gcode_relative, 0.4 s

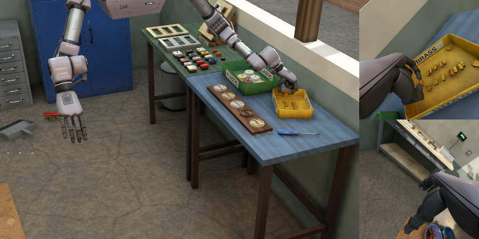R 591 -424 997, 0 0 -100, 100 0 0, 96, tips 15 -12 123, 26 105 124, 5 106 125, -16 106 122, -40 102 103. L 390 640 811, 0 0 -100, -45 -89 0, 4, tips 13 -31 111, 22 -56 110, 5 -45 63, -12 -43 56, -28 -40 50. Base. Camera 1955 -669 1820, -78 36 -50, 42 91 0

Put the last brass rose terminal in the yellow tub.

T2 G91 G1 X-1.3 Y1.4 Z-34.0 A-0.5 B-0.1 C-0.7 S0.0
